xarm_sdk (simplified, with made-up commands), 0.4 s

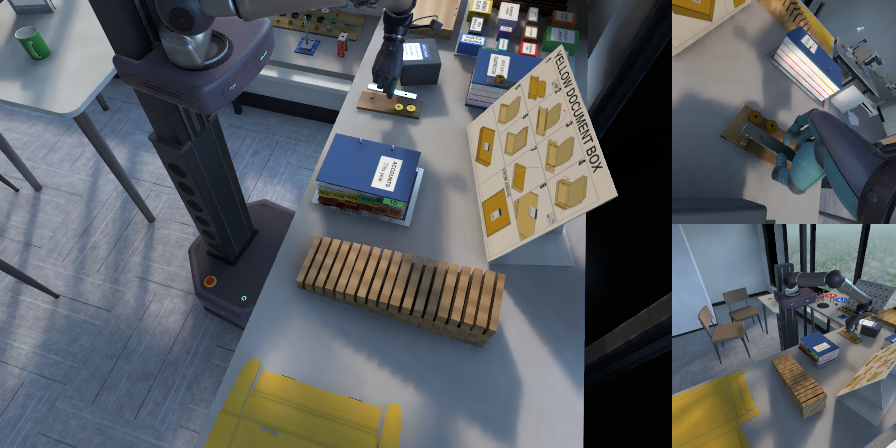R 386 342 32, 0 0 -100, 20 -98 0, 7, tips 18 31 107, 18 61 108, 7 45 64, -10 42 57, -22 42 51. Base. Camera 708 -597 882, -26 47 -84, 89 45 -2
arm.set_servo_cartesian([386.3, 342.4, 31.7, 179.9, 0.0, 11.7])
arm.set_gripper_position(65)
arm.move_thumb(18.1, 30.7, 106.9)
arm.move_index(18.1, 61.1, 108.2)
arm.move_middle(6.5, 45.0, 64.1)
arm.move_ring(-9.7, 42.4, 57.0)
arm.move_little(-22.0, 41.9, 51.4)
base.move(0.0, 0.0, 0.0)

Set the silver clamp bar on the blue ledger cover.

arm.set_servo_cartesian([390.7, 298.8, 103.5, 179.9, 0.0, 11.2])
arm.set_gripper_position(0)
arm.move_thumb(18.1, 39.3, 102.2)
arm.move_index(20.0, 50.8, 102.7)
arm.move_middle(6.5, 45.0, 63.4)
arm.move_ring(-10.7, 43.4, 56.0)
arm.move_little(-21.7, 41.5, 52.0)
base.move(0.0, -0.2, 0.0)
